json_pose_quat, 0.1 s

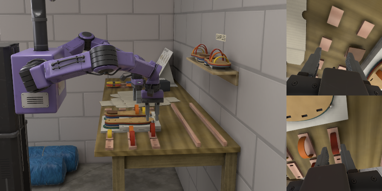R 531 -93 86, 0 0 -100, 100 -2 0, 30. L 496 342 67, 0 0 -100, 17 -98 0, 60. Base. Camera 358 -1601 520, 9 97 -21, 100 -9 0
{"right": {"position": [0.531, -0.093, 0.086], "rotation": [0.001, -0.713, -0.701, -0.001], "gripper": 0.030}, "left": {"position": [0.496, 0.342, 0.067], "rotation": [0.001, 0.996, 0.087, 0.001], "gripper": 0.060}, "base": [0.000, 0.000, 0.000]}

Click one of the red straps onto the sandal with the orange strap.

{"right": {"position": [0.532, -0.102, 0.082], "rotation": [-0.001, -0.713, -0.701, 0.002]}, "left": {"position": [0.496, 0.343, 0.067]}}
